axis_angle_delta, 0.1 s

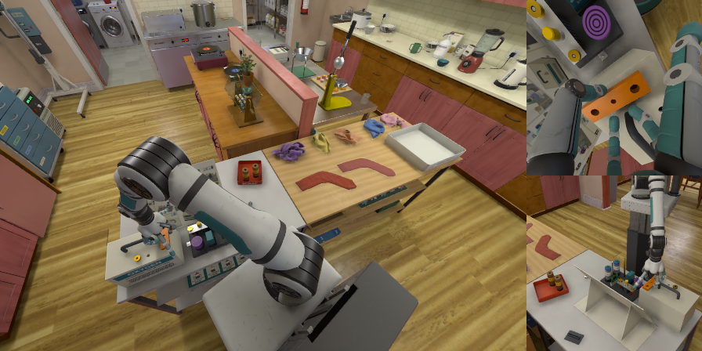R 557 275 180, 0 0 -100, 25 97 0, 47, tips 0 -31 147, 111 -36 131, 19 26 146, -19 26 146, -111 -36 131. Base. Camera 4 142 1018, 50 -40 -77, -62 -79 0

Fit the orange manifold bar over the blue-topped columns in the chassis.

position: -0.1 0.0 -0.7; rotation: 0.35 -0.94 0.05 0.1; gripper: 3.9; thumb: 0.0 0.5 0.0; index: 0.2 0.0 -0.2; middle: -0.3 -0.3 0.0; ring: 0.3 -0.4 0.0; little: -0.2 -0.1 -0.2
